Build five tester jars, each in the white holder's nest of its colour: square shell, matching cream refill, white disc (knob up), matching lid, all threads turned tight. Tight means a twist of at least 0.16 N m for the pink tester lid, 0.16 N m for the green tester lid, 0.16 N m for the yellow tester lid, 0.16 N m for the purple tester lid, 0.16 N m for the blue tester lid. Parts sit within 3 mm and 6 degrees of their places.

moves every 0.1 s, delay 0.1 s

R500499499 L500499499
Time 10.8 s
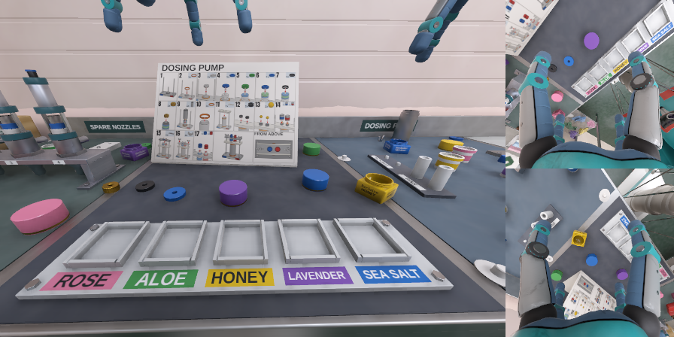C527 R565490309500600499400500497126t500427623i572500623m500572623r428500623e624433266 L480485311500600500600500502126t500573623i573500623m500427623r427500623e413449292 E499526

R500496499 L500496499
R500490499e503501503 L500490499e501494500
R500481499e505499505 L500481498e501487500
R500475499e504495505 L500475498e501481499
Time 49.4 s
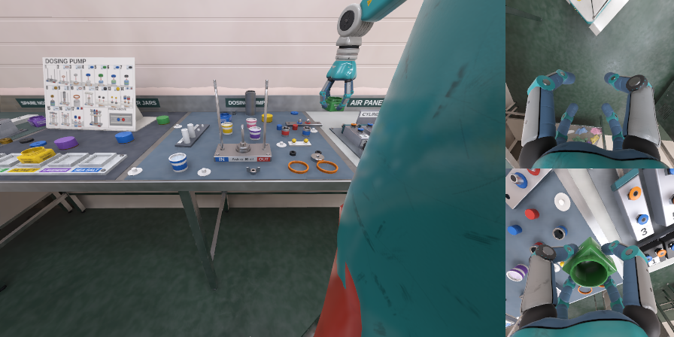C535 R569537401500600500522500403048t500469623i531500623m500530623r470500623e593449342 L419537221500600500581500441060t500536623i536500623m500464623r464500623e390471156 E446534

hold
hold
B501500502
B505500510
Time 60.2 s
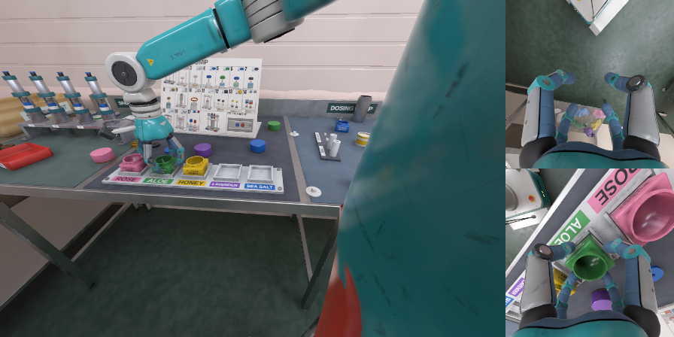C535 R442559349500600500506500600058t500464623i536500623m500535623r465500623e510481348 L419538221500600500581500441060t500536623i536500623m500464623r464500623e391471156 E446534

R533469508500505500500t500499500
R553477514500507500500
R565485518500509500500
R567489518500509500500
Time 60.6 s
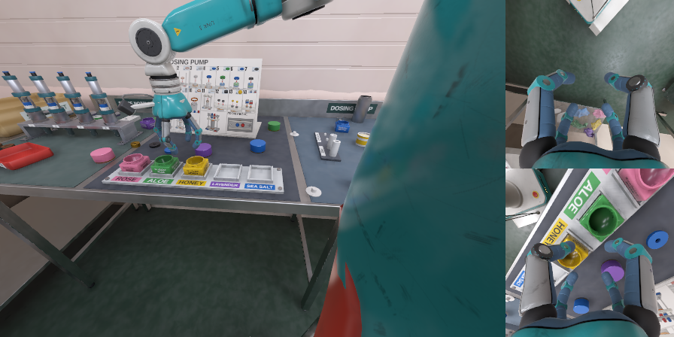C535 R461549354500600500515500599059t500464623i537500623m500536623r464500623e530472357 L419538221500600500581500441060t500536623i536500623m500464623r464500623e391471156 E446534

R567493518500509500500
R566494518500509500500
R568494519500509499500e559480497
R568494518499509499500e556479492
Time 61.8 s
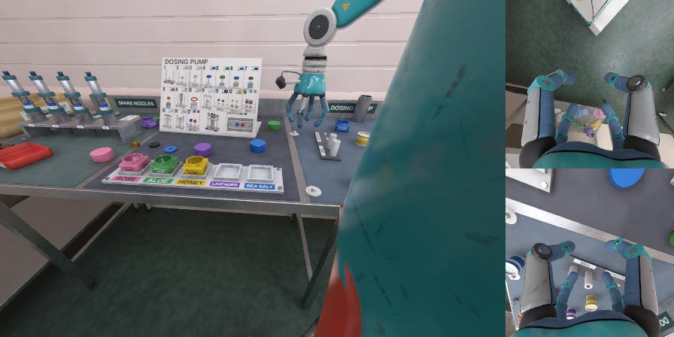C535 R547543378500600500554500584059t500464623i537500623m500536623r464500623e593447341 L419537221500600500581500441060t500536623i536500623m500464623r464500623e390471156 E446534

R567494518500509500500
R566494518500509500500e514492484
R568494518500509499500e512496487
R566495518500509499500
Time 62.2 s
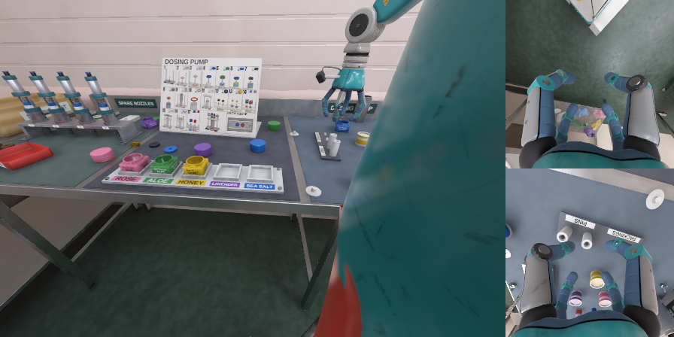C535 R575541386500600500565500576059t500464623i537500623m500536623r464500623e600443334 L419537221500600500581500441060t500536623i536500623m500464623r464500623e390471156 E446534

R567498518500509500500
R564503517500509500500
R545512512500506500500
R527520508500503499500
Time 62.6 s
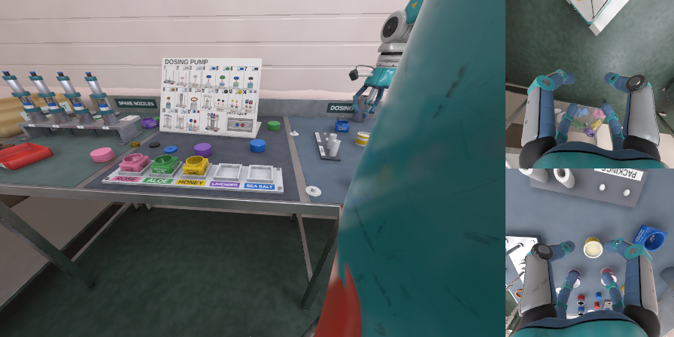C535 R601543393499600500574501567059t500464623i537500623m500536623r463500623e599445336 L419537221500600500581500441060t500536623i536500623m500464623r464500623e390471156 E446534

R511517504
R504509501
R500502499
R500500499
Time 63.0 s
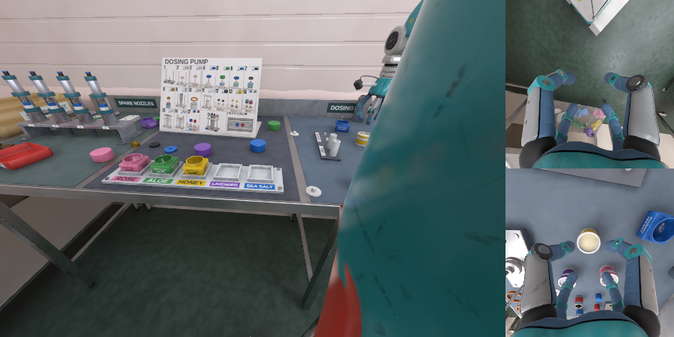C535 R604548394500600500574500567059t500464623i537500623m500536623r463500623e597448339 L419538221500600500581500441060t500536623i536500623m500464623r464500623e390471156 E446534

hold
hold
hold
hold
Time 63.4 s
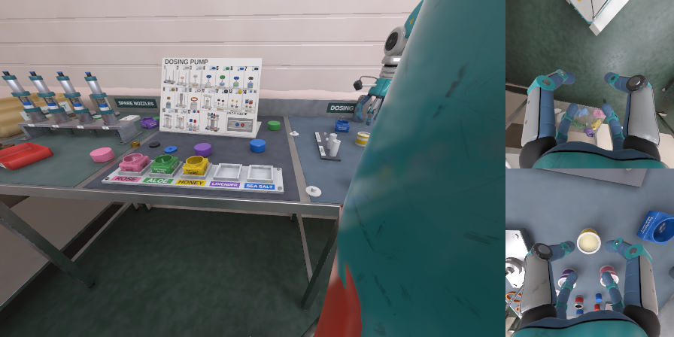C535 R604548394500600500574500567059t500464623i537500623m500536623r463500623e597448339 L419538221500600500581500441060t500536623i536500623m500464623r464500623e391471156 E446534

hold
R499499500
hold
hold
hold
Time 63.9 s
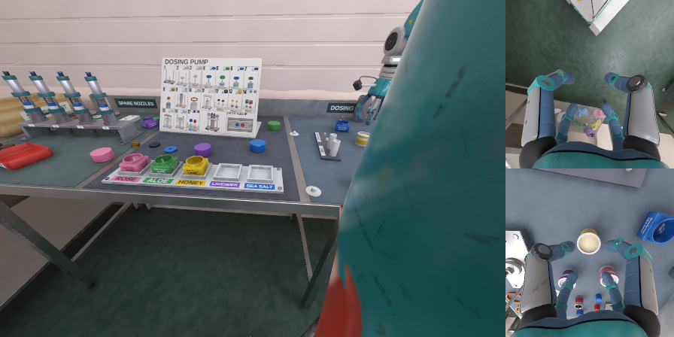C535 R603548394500600500574500567059t500464623i537500623m500536623r463500623e597448339 L419538221500600500581500441060t500536623i536500623m500464623r464500623e390471156 E446534

R497507499t500502500i497500500m500497500r503500500
R494516498t500506499i491500498m500491498r509500498
R494522499t500502500i497500500m500497500r503500500
R497521499i501500500m500501500r499500500
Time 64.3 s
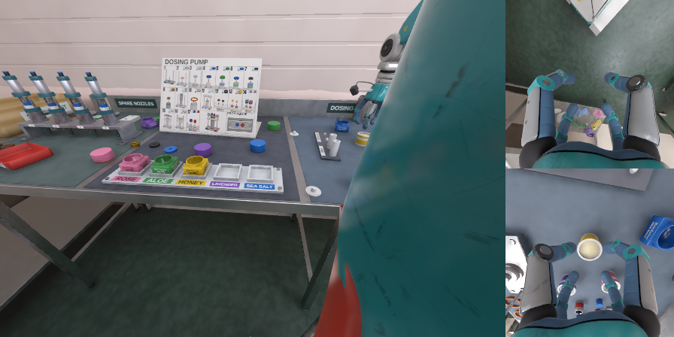C535 R601554394500600500574500567050t500467622i531500622m500531622r469500622e595451341 L419538221500600500581500441060t500536623i536500623m500464623r464500623e390471156 E446534

R499519499i503500501r497500501
R500514500
R501508500
hold
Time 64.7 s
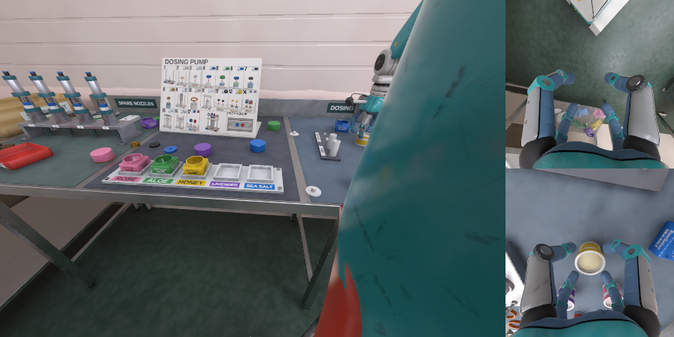C535 R601561394500600500574500567054t500466623i534500623m500534623r466500623e592455345 L419537221500600500581500441060t500536623i536500623m500464623r464500623e391471156 E446534

R500499499
hold
Rt500503500i496500500m500497500r504500500
Rt500504500i495500500m500496500r505500500
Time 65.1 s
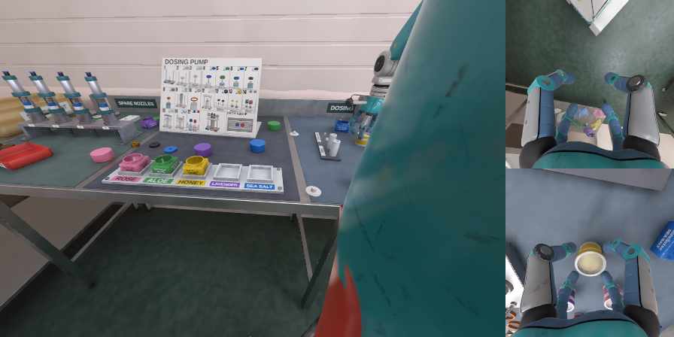C535 R601561394500600500574500567054t500467623i534500623m500534623r467500623e592455345 L419538221500600500581500441060t500536623i536500623m500464623r464500623e390471156 E446534

R501499500500499501500t500504500i495500500r505500500
Rt500504500i495500500m500496500r505500500
R501499499500499500500t500504500i495500500m500496500r505500500
R500498499t500504500i495500500m500496500r505500500
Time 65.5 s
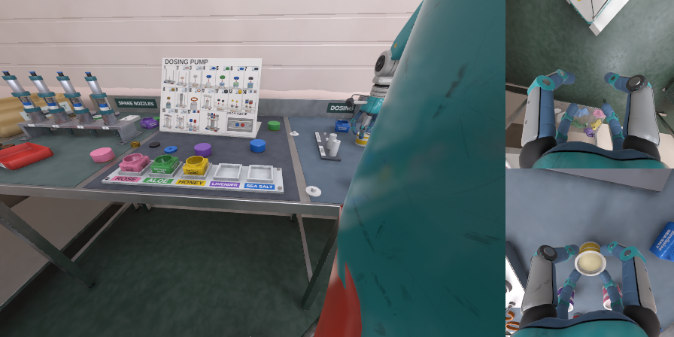C535 R601561394500600500573500568044t500472623i528500623m500529623r472500623e592455345 L419537221500600500581500441060t500536623i536500623m500464623r464500623e390471156 E446534

R500495500500502500500t500504500i499500500m500501500r500500499
R501490500t500501500i497500499m500499500r502500499
R500483499t500503499i492500497m500493498r508500498
R495471498t500506497i488500495m500488496r513500496
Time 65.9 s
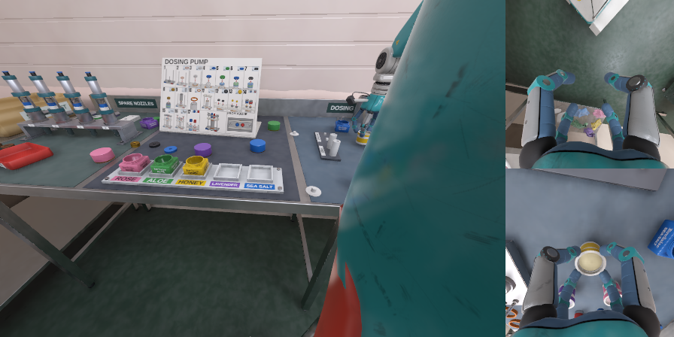C535 R601557393500600500575500567042t500474623i527500623m500529623r473500623e594452343 L419537221500600500581500441060t500536623i536500623m500464623r464500623e390471156 E446534

R487463495500499500500i488500496r512500496
R468464488500496500500m500490497
R449471482500494500500t500505498
R437479480500493500500e507491488
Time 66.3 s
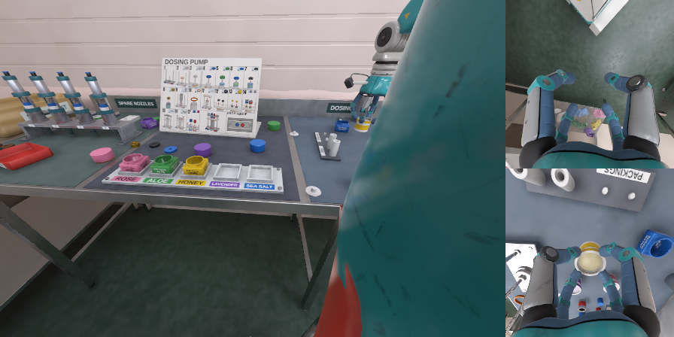C535 R591544390500600500572500569040t500474622i527500623m500528622r473500623e599446336 L419537221500600500581500441060t500536623i536500623m500464623r464500623e390471156 E446534

R435486479500493500500
R434490479500493500500
R435492478500493500500
R434493477500493501500
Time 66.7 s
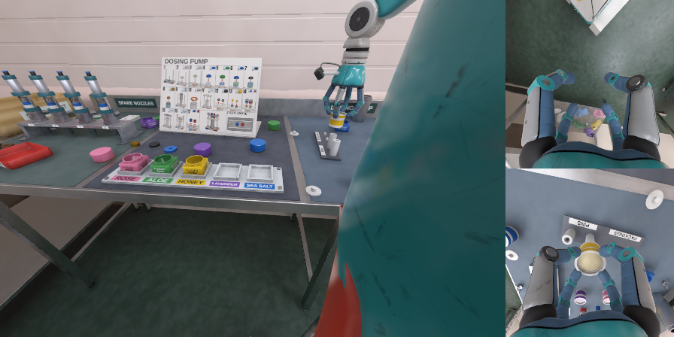C535 R560538380500600500563500578040t500474622i527500623m500528623r473500623e599443335 L419537221500600500581500441060t500536623i536500623m500464623r464500623e390471156 E446534

R434493477500494501500
R434493477500494500500
R434493478500493500500
R434494478499493501500
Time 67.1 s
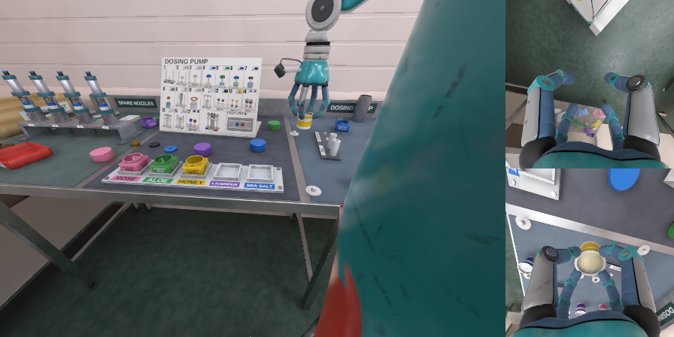C535 R532536370501600500555499584040t500474622i527500623m500528623r473500623e590448344 L419537221500600500581500441060t500536623i536500623m500464623r464500623e390471156 E446534

R434493478499493501500e461516527
R435494478500493500500
R435494477500493500500
R434496477500493501500
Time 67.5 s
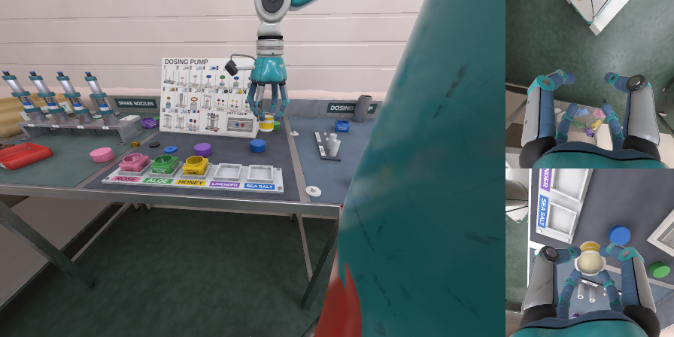C535 R503534360500600500545500589040t500474622i527500623m500528623r473500623e571456355 L419537221500600500581500441060t500536623i536500623m500464623r464500623e391471156 E446534

R435497478500493501500
R435500477500493500500
R436503477500493500500e437514504
R444509480500494501500e442512498
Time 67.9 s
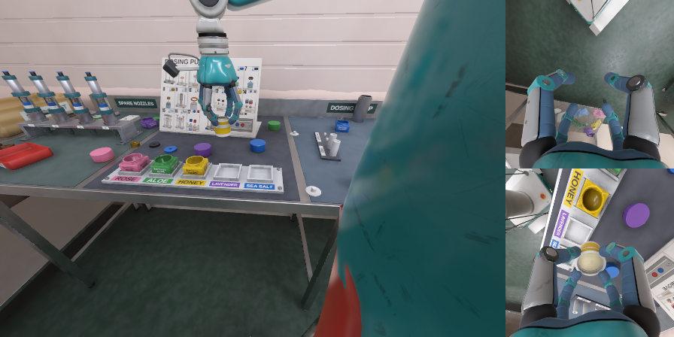C535 R475535351500600500536500593040t500474622i527500623m500528623r473500623e545464359 L419538221500600500581500441060t500536623i536500623m500464623r464500623e391471156 E446534

R456516484500495501500
R476520491
R492518497
R501514499
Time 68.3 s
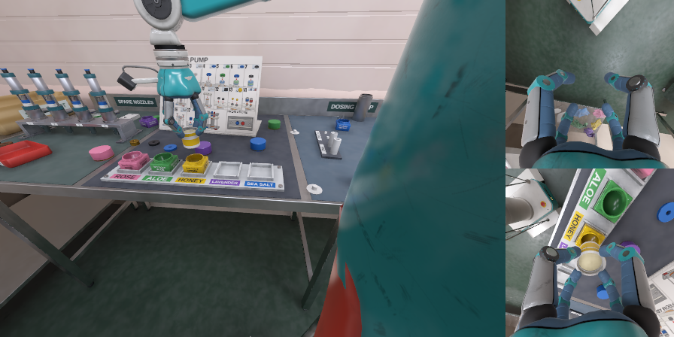C535 R463541346500600500531500595040t500474622i527500623m500528623r473500623e532467358 L419536221500600500581500441060t500536623i536500623m500464623r464500623e391470156 E446534

R501506500
hold
hold
R501498499
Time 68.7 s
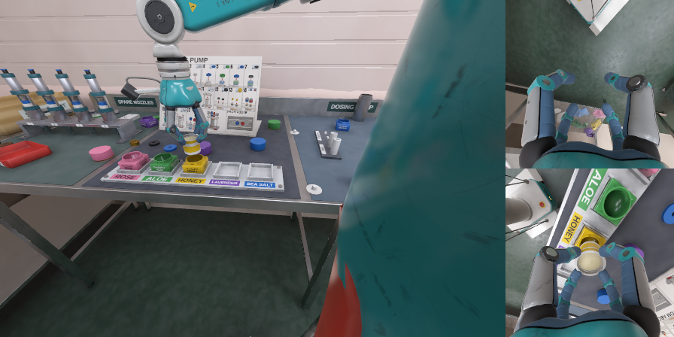C535 R463543347500600500532500595040t500474622i527500623m500528623r473500623e531468358 L419536221500600500581500441060t500536623i536500623m500464623r464500623e391470156 E446534

hold
hold
hold
hold
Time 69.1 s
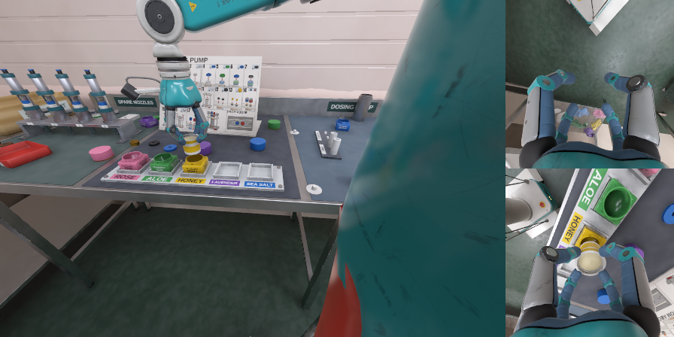C535 R463543346500600500532500595040t500474622i527500623m500528623r473500623e531468358 L419536221500600500581500441060t500536623i536500623m500464623r464500623e391470156 E446534

R502498499
hold
hold
hold
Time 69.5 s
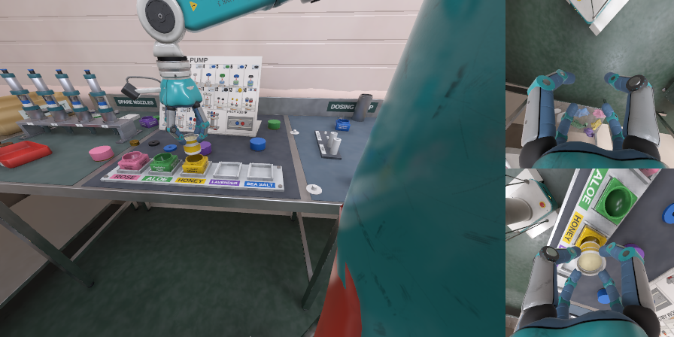C535 R463543346500600500532500595040t500474622i527500623m500528623r473500623e532468358 L419536221500600500581500441060t500536623i536500623m500464623r464500623e391470156 E446534

R501502500
R501506500
R501509499
R501510499
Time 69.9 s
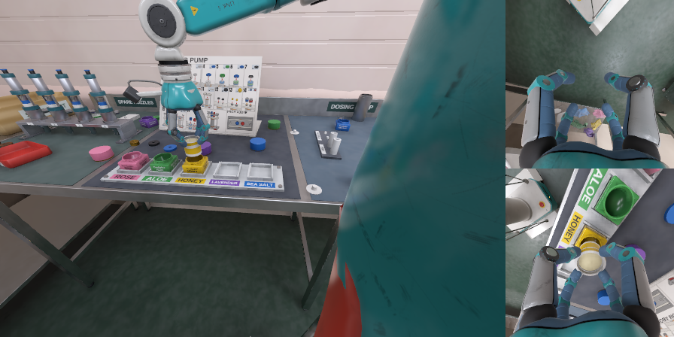C535 R463545346500600500532500595040t500474622i527500623m500528623r473500623e531469358 L419536221500600500581500441060t500536623i536500623m500464623r464500623e391470156 E446534

R501513500
R501516500
R501515500
R500512499
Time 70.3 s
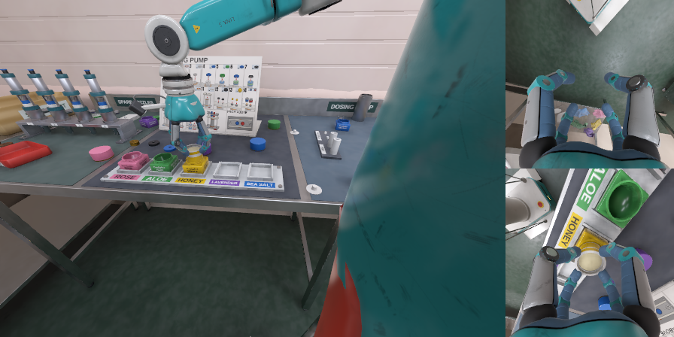C535 R463552346500600499532501595040t500474622i527500623m500528623r473500623e530473357 L419536221500600500581500441060t500536623i536500623m500464623r464500623e391470156 E446534

R500508499
R501505499
R501502500
hold
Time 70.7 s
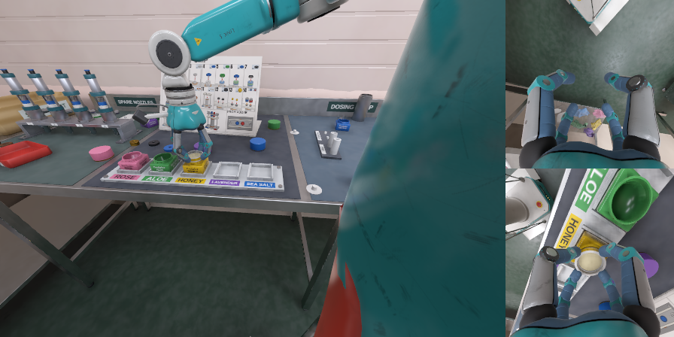C535 R463555346500600500532500595040t500474622i527500623m500528623r473500623e530475357 L419536221500600500581500441060t500536623i536500623m500464623r464500623e391470156 E446534

hold
hold
R501498499500499500500t500503500i495500499m500495499r505500499
Rt500501500i499500500m500499500r501500500
